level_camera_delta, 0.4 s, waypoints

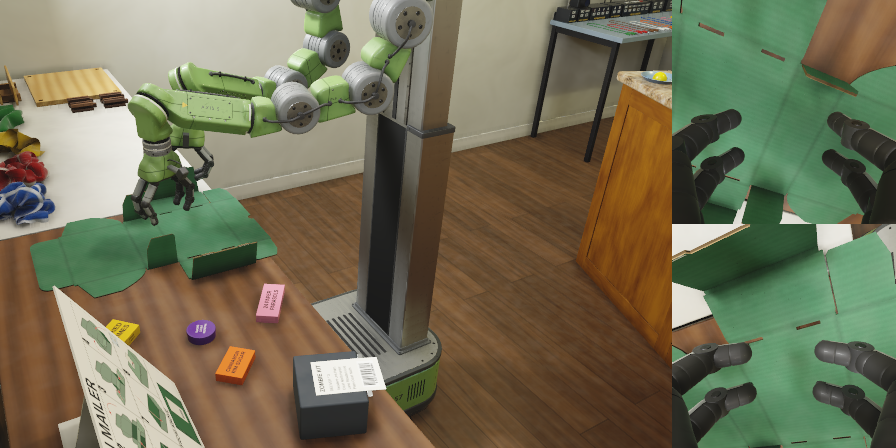R -371 708 1450, -10 99 -7, 97 11 20, 45, tips 18 -31 130, 18 31 131, -18 31 131, -18 -31 131. L -369 690 1243, 0 100 4, -65 3 -76, 70, tips 18 43 145, 18 -43 145, -18 -43 145, -18 43 145. Base. Camera 800, 2 50 87, 100 -3 0

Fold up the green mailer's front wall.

R530503510503467509499t500500500i500500500m500500500r500500500 L497505513496533500501t500500500i500500500m500500500r500500501 B500500500
